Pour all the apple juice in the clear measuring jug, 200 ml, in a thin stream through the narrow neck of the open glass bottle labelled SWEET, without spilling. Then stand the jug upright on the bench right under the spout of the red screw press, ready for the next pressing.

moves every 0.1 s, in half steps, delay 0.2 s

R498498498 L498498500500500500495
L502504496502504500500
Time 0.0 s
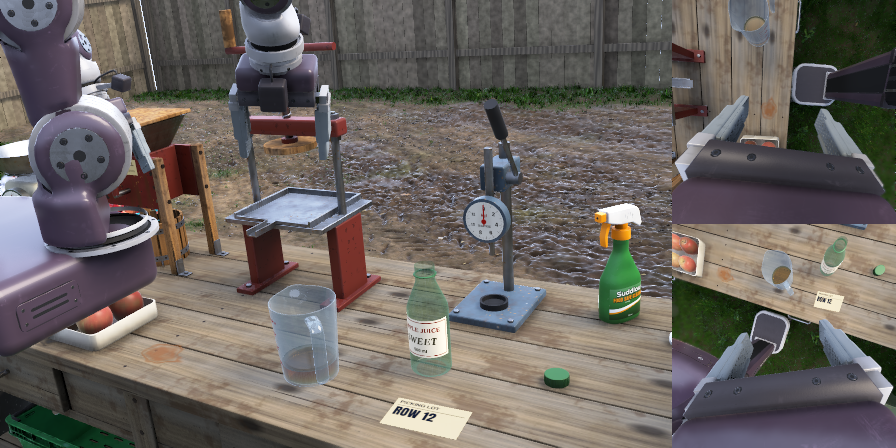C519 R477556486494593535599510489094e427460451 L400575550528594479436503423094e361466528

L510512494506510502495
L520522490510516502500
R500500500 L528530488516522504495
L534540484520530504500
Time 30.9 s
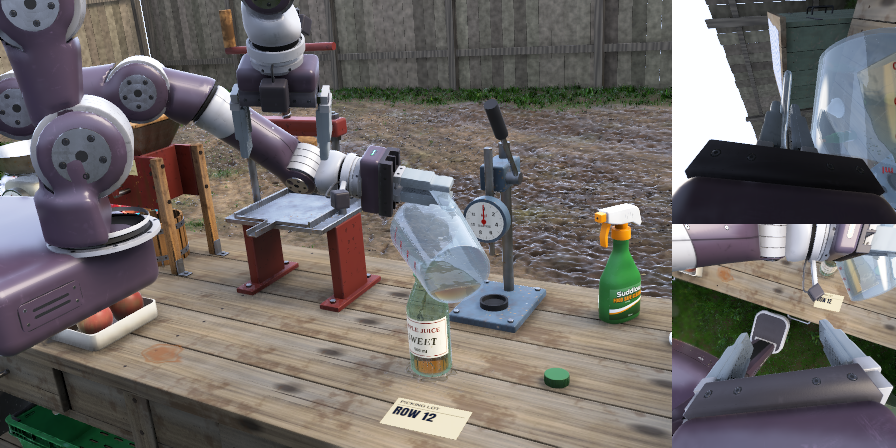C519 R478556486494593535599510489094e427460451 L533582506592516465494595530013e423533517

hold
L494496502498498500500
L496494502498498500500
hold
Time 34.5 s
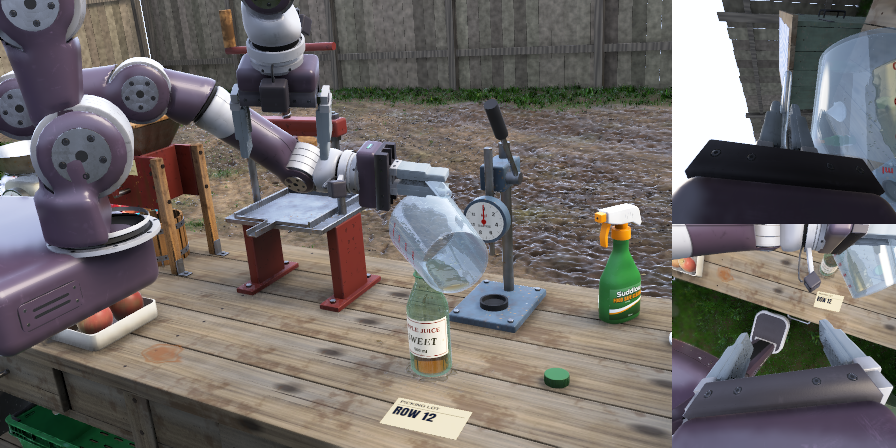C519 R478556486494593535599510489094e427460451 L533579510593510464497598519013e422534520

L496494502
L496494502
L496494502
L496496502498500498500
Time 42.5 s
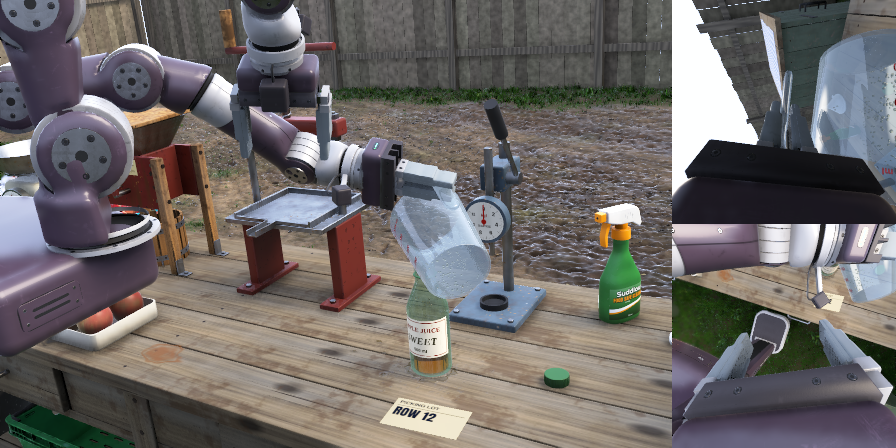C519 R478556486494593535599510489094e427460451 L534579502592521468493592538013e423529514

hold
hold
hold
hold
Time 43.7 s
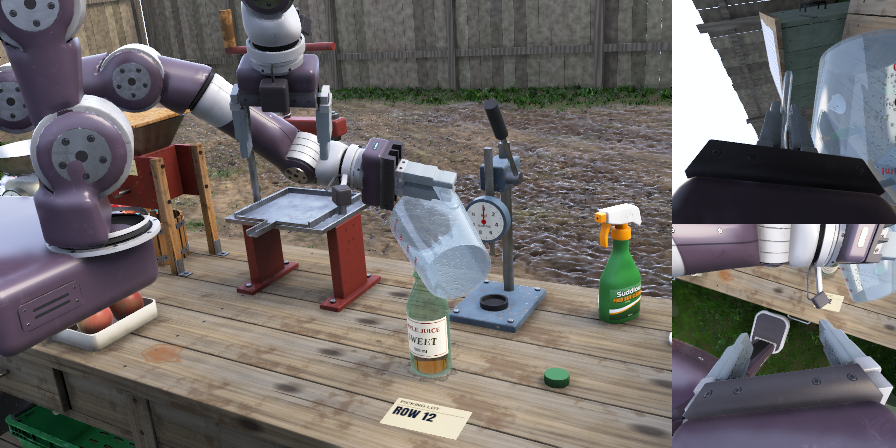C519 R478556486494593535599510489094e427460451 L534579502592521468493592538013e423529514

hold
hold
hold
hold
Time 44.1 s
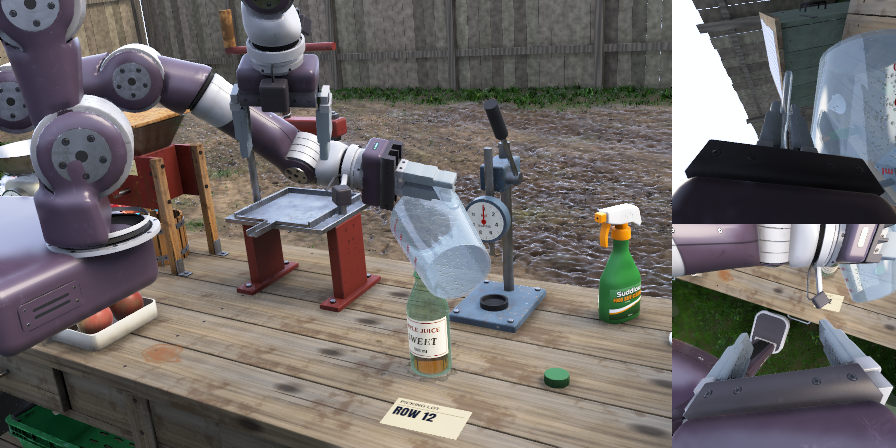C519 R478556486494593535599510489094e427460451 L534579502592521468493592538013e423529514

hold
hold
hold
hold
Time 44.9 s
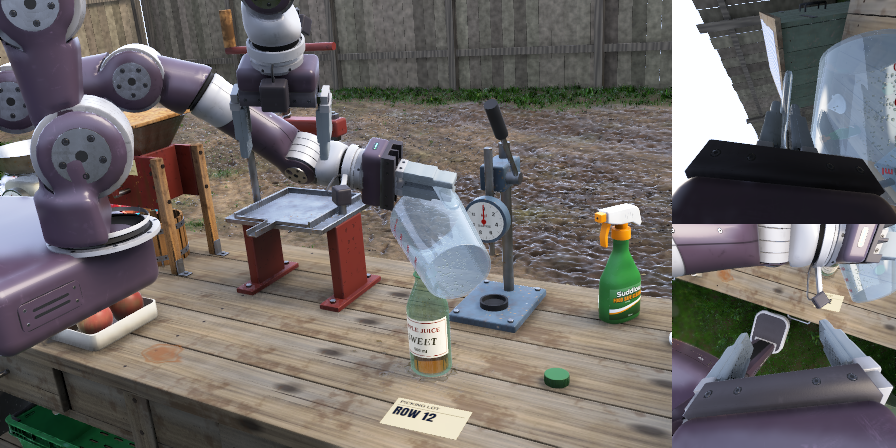C519 R478556486494593535599510489094e427460451 L534579502592521468493592538013e423529514

hold
hold
hold
hold
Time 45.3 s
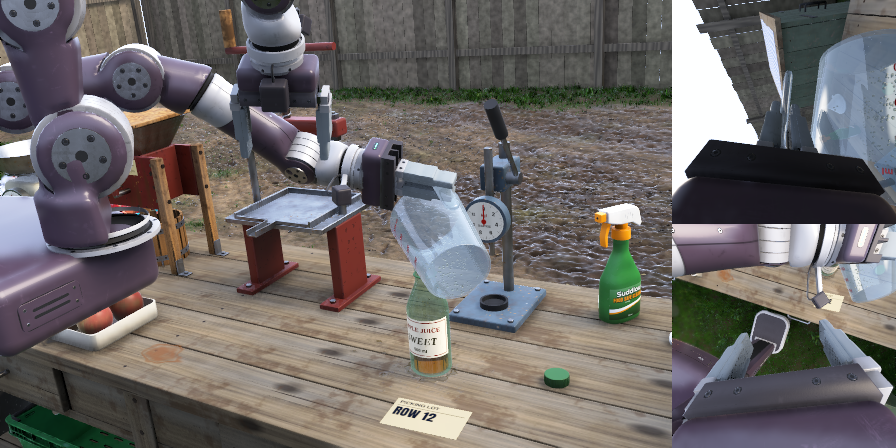C519 R478556486494593535599510489094e427460451 L534579502592521468493592538013e423529514

hold
hold
hold
hold
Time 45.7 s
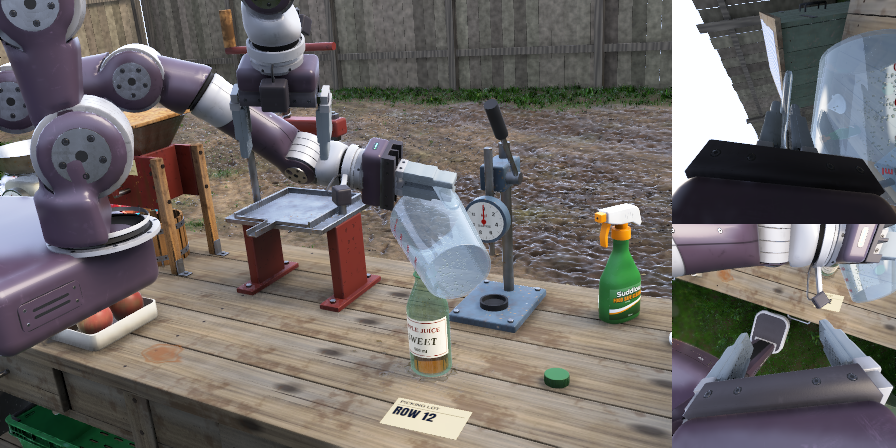C519 R478556486494593535599510489094e427460451 L534579502592521468493592538013e423529514

hold
hold
hold
hold
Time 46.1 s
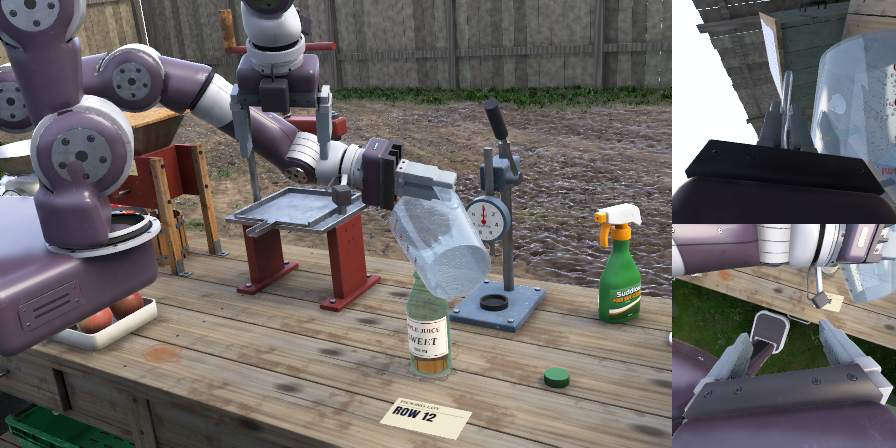C519 R478556486494593535599510489094e427460451 L534579502592521468493592538013e423529514

hold
hold
hold
hold
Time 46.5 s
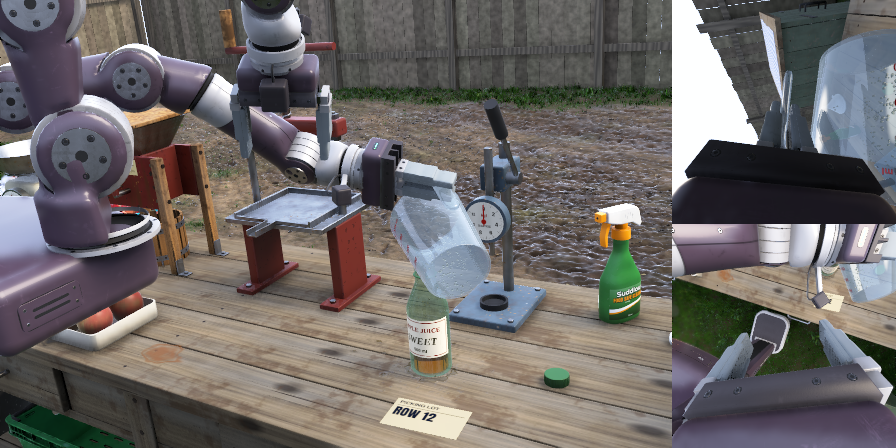C519 R478556486494593535599510489094e427460451 L534579502592521468493592538013e423529514

hold
hold
hold
hold
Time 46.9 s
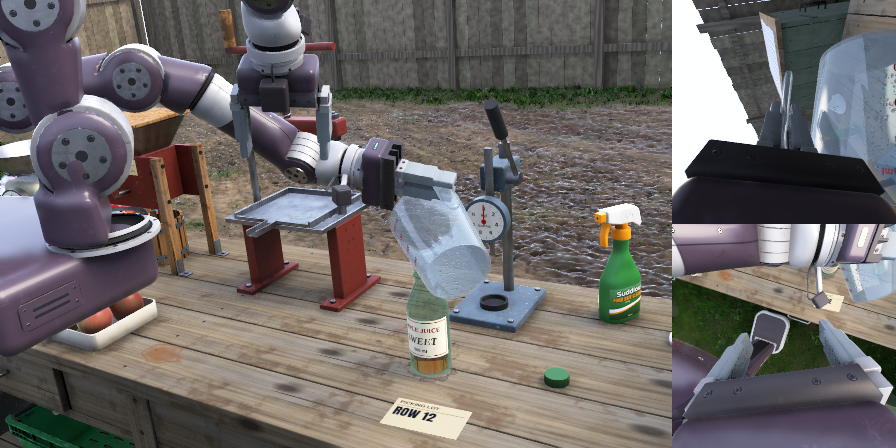C519 R478556486494593535599510489094e427460451 L534579502592521468493592538013e423529514

hold
hold
hold
hold
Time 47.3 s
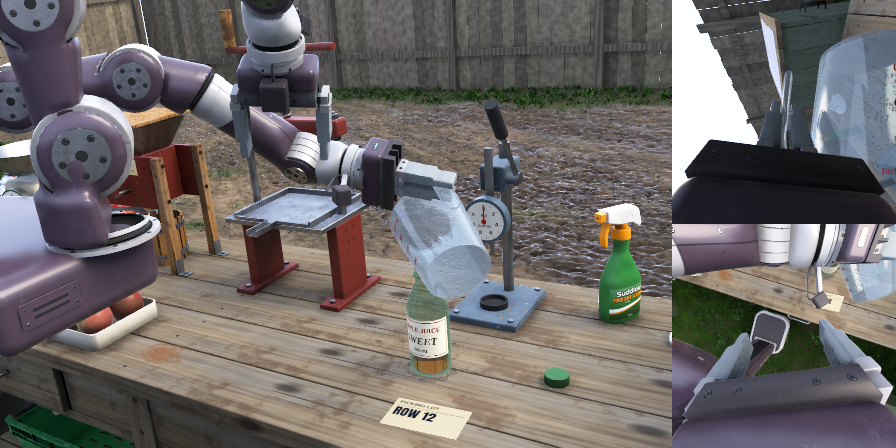C519 R478556486494593535599510489094e427460451 L534579502592521468493592538013e423529514

hold
hold
hold
hold
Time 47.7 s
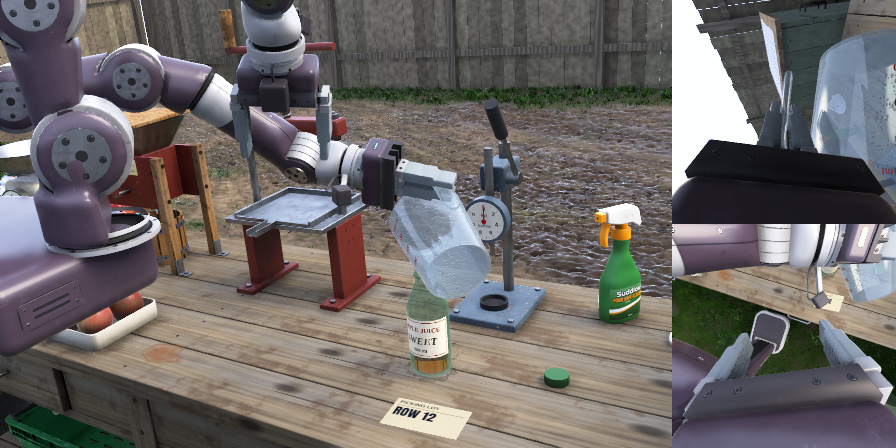C519 R478556486494593535599510489094e427460451 L534579502592521468493592538013e423529514

hold
hold
hold
hold
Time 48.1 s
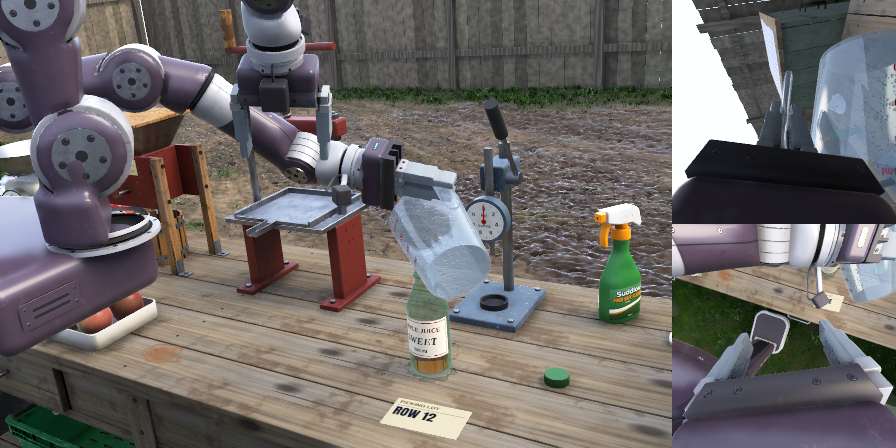C519 R478556486494593535599510489094e427460451 L534579502592521468493592538013e423529514

hold
hold
hold
hold
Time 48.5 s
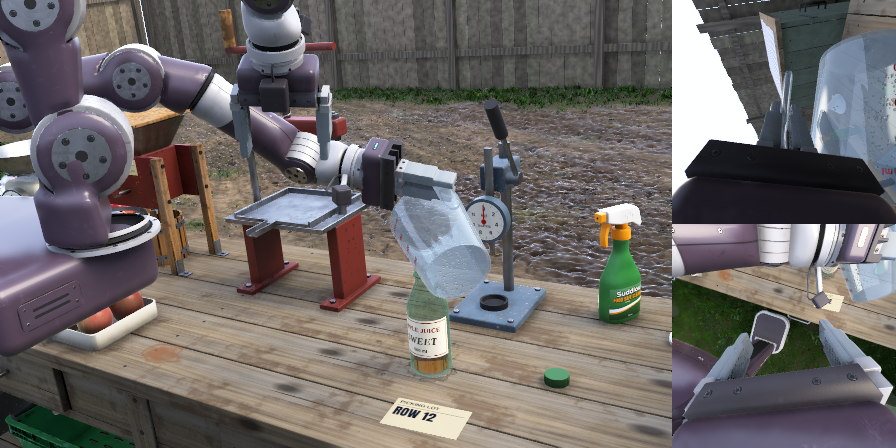C519 R478556486494593535599510489094e427460451 L534579502592521468493592538013e423529514

hold
hold
hold
hold
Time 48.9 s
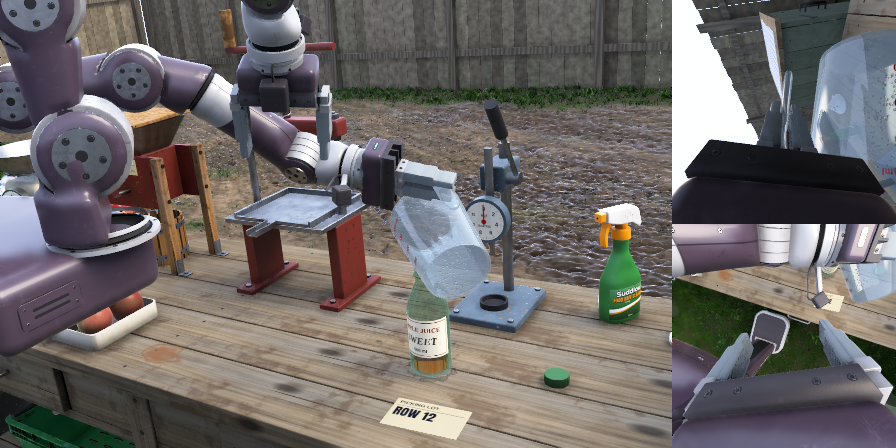C519 R478556486494593535599510489094e427460451 L534579502592521468493592538013e423529514

hold
hold
hold
hold
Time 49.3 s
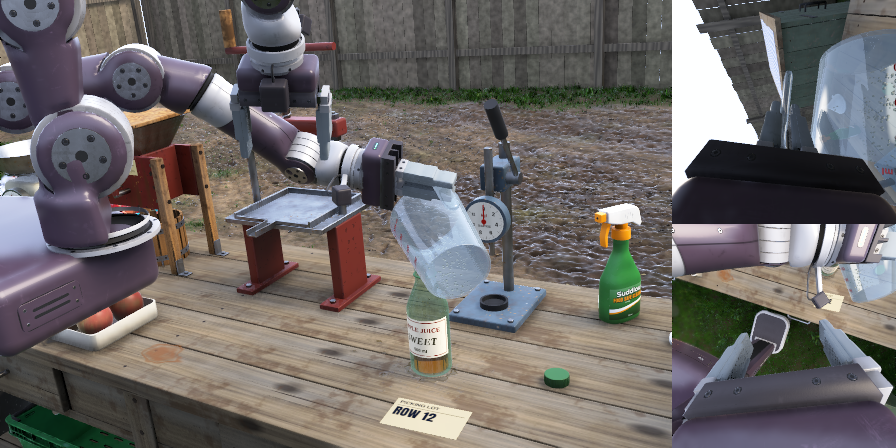C519 R478556486494593535599510489094e427460451 L534579502592521468493592538013e423529514

hold
hold
hold
hold
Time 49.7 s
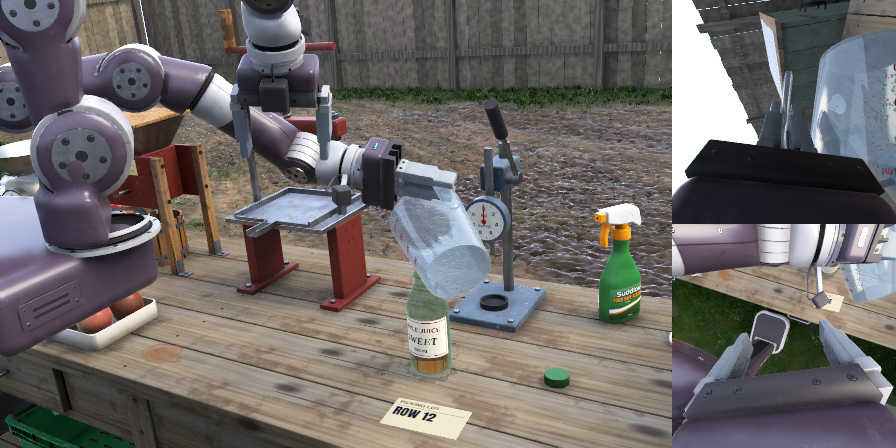C519 R478556486494593535599510489094e427460451 L534579502592521468493592538013e423529514

hold
hold
L480496500508502502500
L464496502514504504500
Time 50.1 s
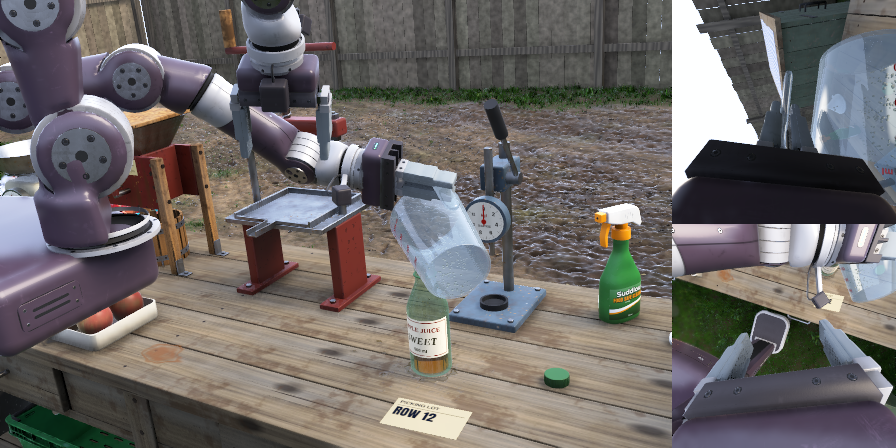C519 R478556486494593535599510489094e427460451 L534579502592521468493592538013e423529514

L446500506520506504500
L430508510526506504500
L416524516530504506500
L410540522530504508500
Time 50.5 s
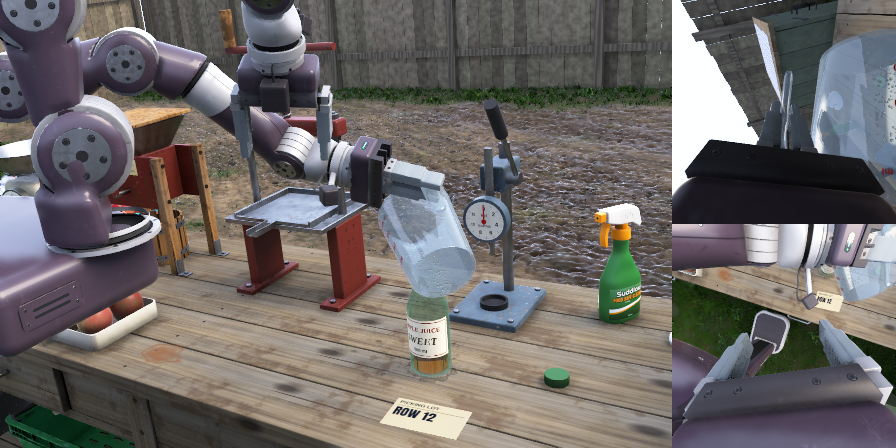C519 R478556486494593535599510489094e427460451 L528579503591526468492588547013e421521515

L412552528528504508500
L418560532524504506500
L424566536524502506500
L426568538522500506500
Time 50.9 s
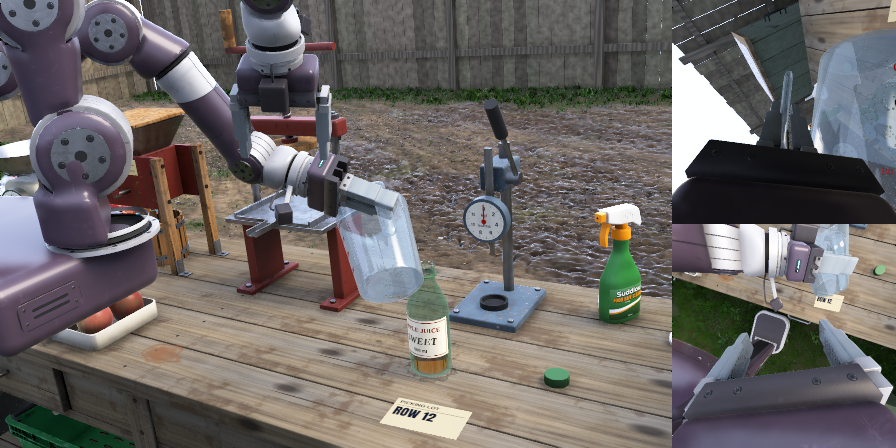C519 R478556486494593536599510489094e427460451 L510587508589536472490576565013e417512517

Re498500500 L430568540522500506500e502516526
L430568542522498506500
L434568546520498506500
L434568550520498506500
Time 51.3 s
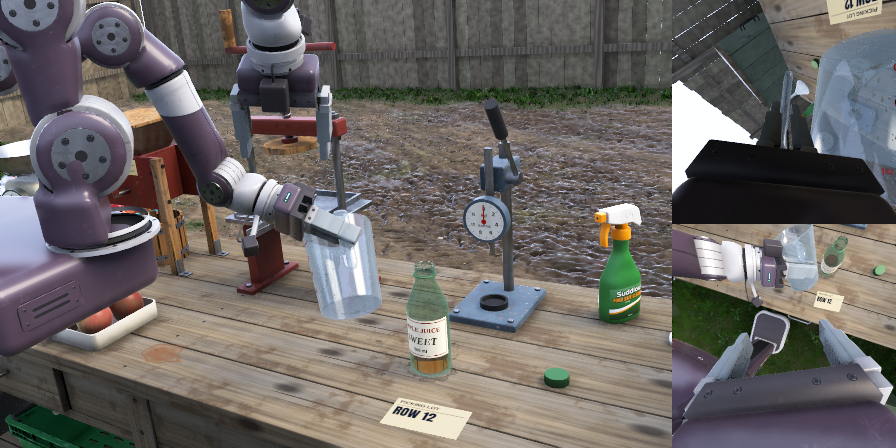C519 R478556486494593535599510489094e427460451 L495602516587544478488563577013e416514522

L438566554522496504500
L440564558524496504500
L440562562524494504500
L442558566526494504500
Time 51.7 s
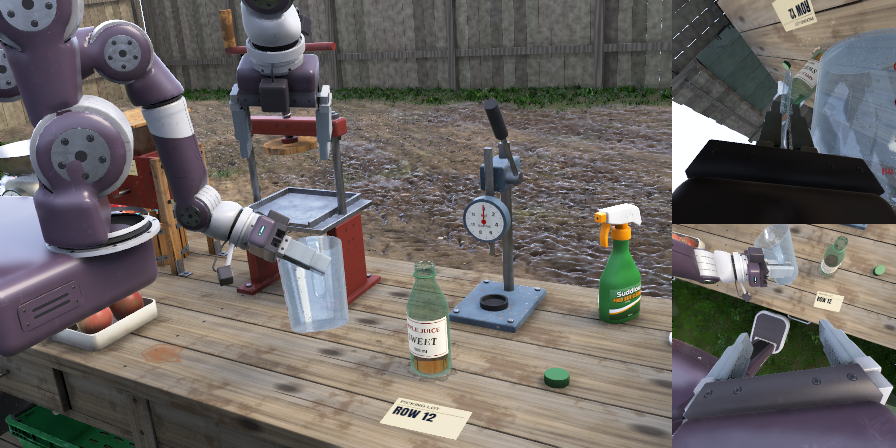C519 R478556486494593536599510489094e427460451 L482617527586550486485550585013e415521530

L446550570528492504500
L446546574528492504500
L448544578528490504500
L448544580530490504500
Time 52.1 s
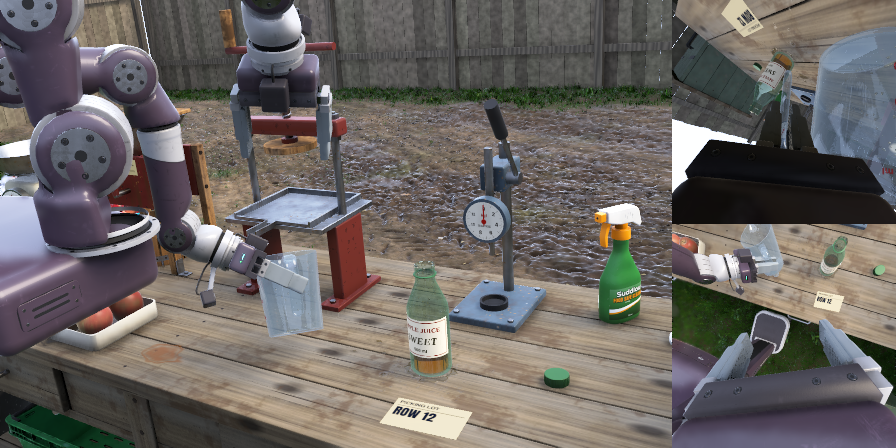C519 R478556486494593535599510489094e427460451 L471629541585553499480533592013e412531538

L450542582530490506500
L450542582530490508500
L456538576528490508500
L462534566524490506500
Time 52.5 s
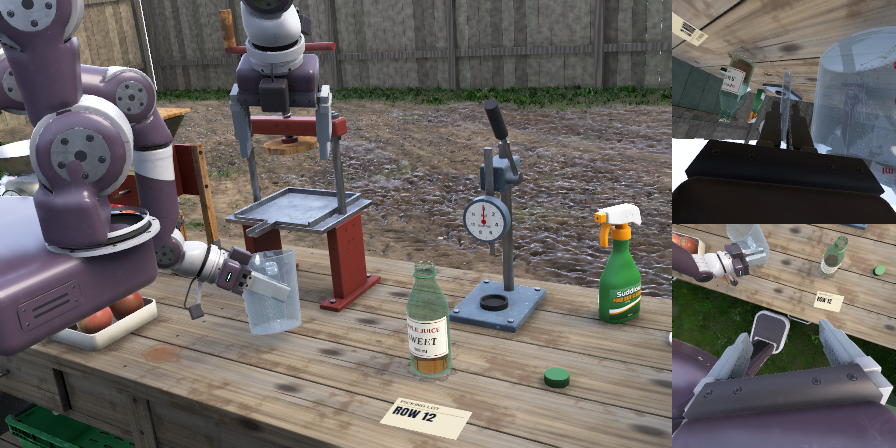C519 R478556486494593536599510489094e427460451 L461639559583554516474512596013e407540546

L472528550518492504500
L480524534514494502500
L488516518508496502500
L494510506
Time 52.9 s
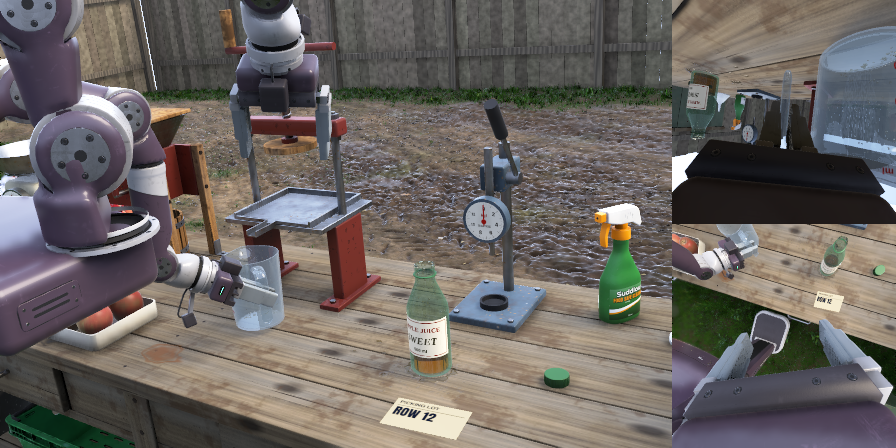C519 R478556486494593535599510489094e427460451 L453647573579553529469495595013e402548552

L498504500
hold
hold
hold
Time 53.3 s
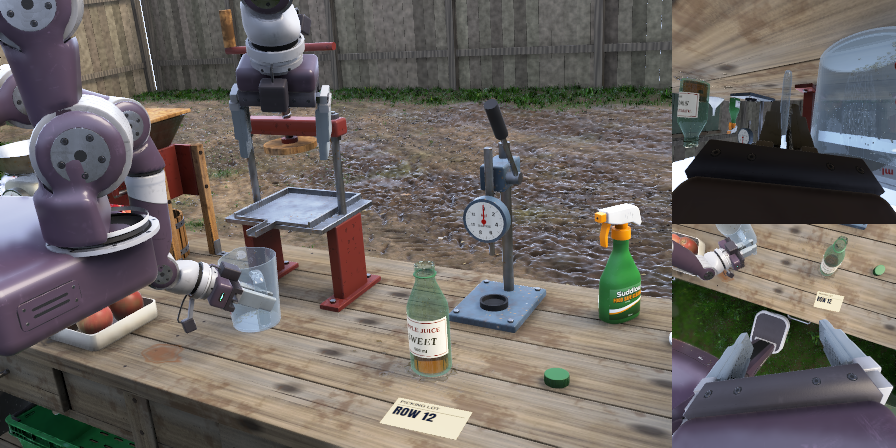C519 R478556486494593535599510489094e427460451 L452650575578553533467491594013e401551552

hold
L498498498500500500520
hold
L498498500
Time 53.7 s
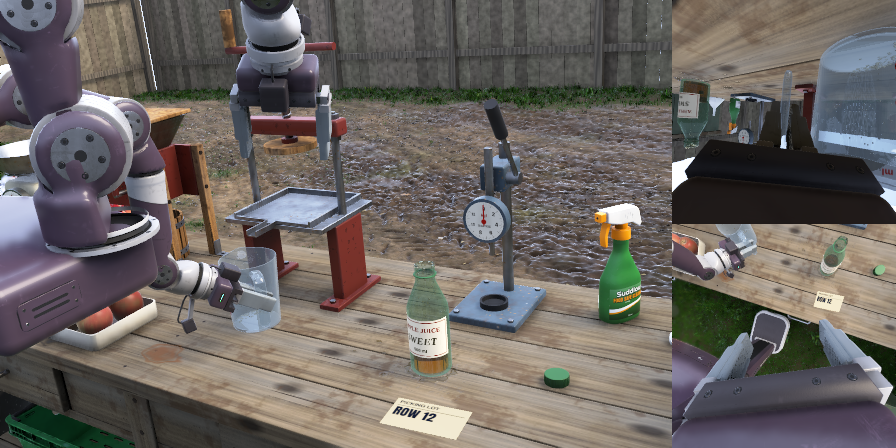C519 R478556486494593535599510489094e427460451 L452650575578553533467491594013e401551552

hold
L496498498
L488490494
L476482490
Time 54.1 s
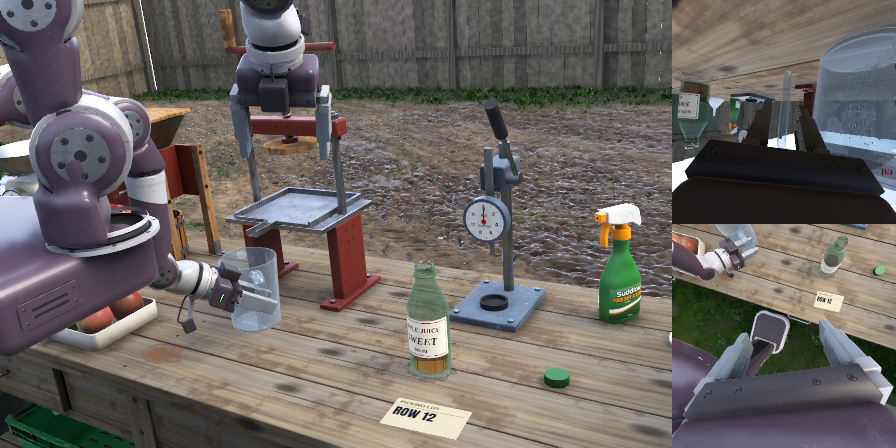C519 R478556486494593535599510489094e427460451 L452651575578553533467491594033e401551552

L460472484
L448466478
L444462476500500498500
L444462476
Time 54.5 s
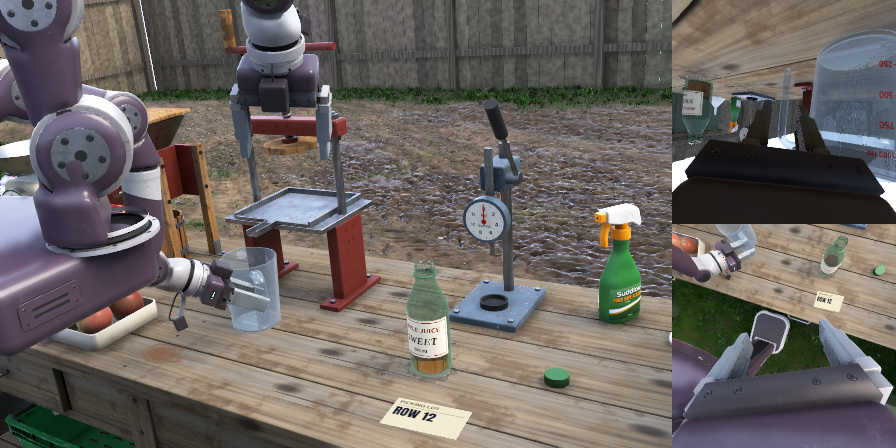C519 R478556486494593535599510489094e427460451 L447647573578553533467491594033e400548554

L446460474
L448462476
L456470480
L466478486
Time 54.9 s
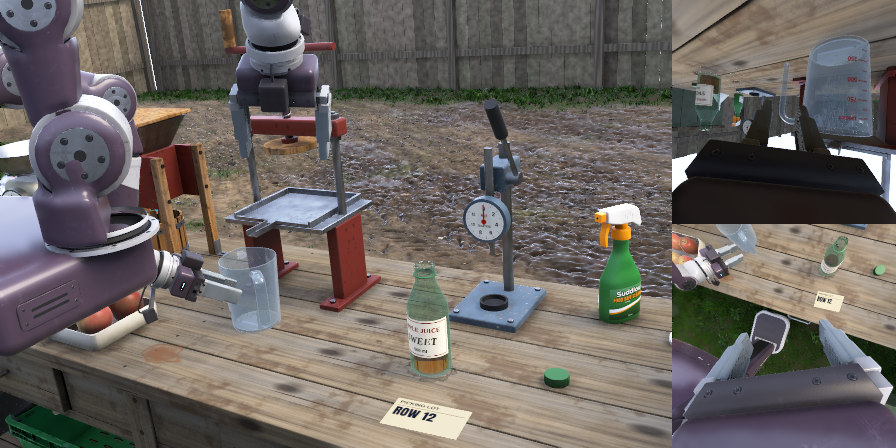C519 R477556486494593535599510489094e427460451 L435639568578553533467491594033e395541556

L482486492
hold
hold
hold
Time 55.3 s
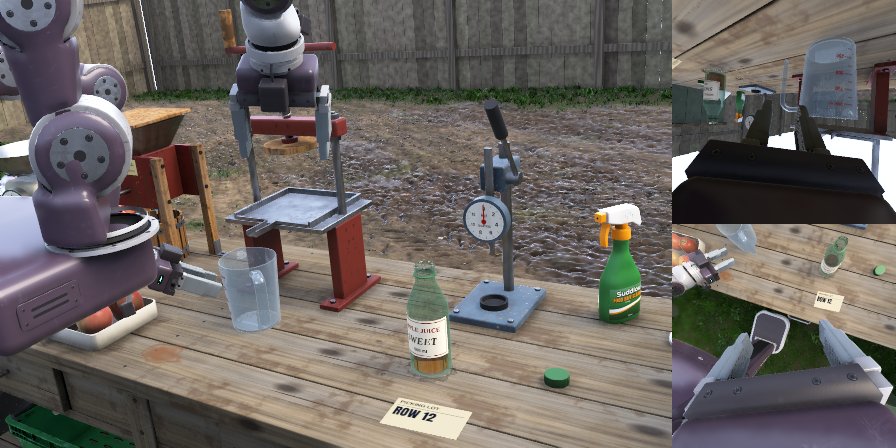C519 R477556486494593535599510489094e427460451 L428635565578553533467491594033e392537558

hold
hold
L500500498
hold
